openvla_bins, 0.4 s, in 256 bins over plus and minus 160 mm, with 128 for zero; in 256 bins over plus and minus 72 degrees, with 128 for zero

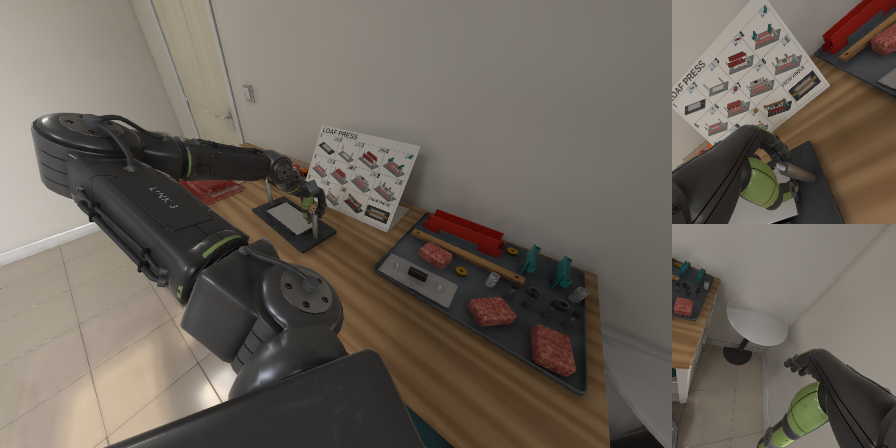R 340 272 -135, 0 80 60, 94 -20 26, 96, tips 15 -12 123, 21 106 124, 4 106 125, -13 107 122, -28 104 102. L -70 -23 701, -2 79 61, -62 47 -63, 25, tips 15 -27 124, 24 -67 125, 6 -66 125, -10 -40 66, -21 -39 59. Base. Head 71 37. Camera 500, 0 -80 -60

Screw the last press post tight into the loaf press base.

128 128 128 128 128 128 255 128 128 128 128 128 128 128 128 128 128 128 128 128 128 128 129 128 127 128 119 120 67 128 128 128 128 128 128 128 128 128 128 128 128 128 128 128 128 128 128 128 128
